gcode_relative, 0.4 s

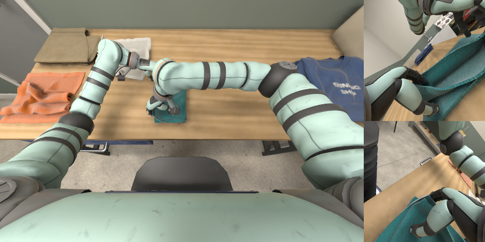R 368 82 842, 0 -25 -97, 0 97 -25, 51, tips 13 8 104, 18 71 105, 3 71 106. L 542 96 842, 0 -39 -92, 0 92 -39, 51, tips 13 -8 104, 18 -71 105, 3 -71 106. Base. Head 0 57. Camera 156 1 1287, 37 0 -93, 0 -100 0

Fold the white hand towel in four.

T1 G91 G1 X0.0 Y9.7 Z1.4 A1.0 B0.1 C-1.0 S51.4
T2 G91 G1 X0.2 Y11.5 Z0.3 A0.5 B0.1 C1.0 S52.0
